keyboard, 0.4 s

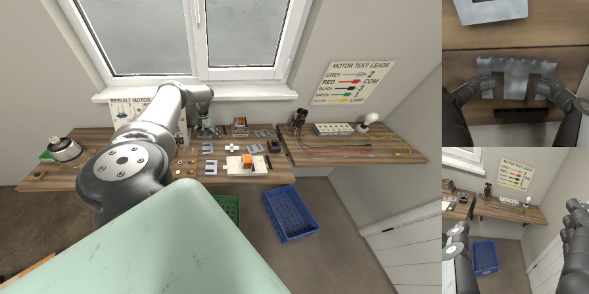R 580 213 -124, 16 13 98, 92 -38 -10, 126, tips 0 -75 145, 23 74 147, 0 74 147, -23 74 147. L -108 670 722, -3 100 0, -100 -3 7, 37, tips 0 28 129, 23 -102 129, 0 -27 131, -23 -100 131. Base. Head 50 47. Camera 679, 0 74 67, 100 0 0

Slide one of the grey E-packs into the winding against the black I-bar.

L> f3 x5 thumb 0 -5 -1 middle 0 3 -1 ring 0 2 2
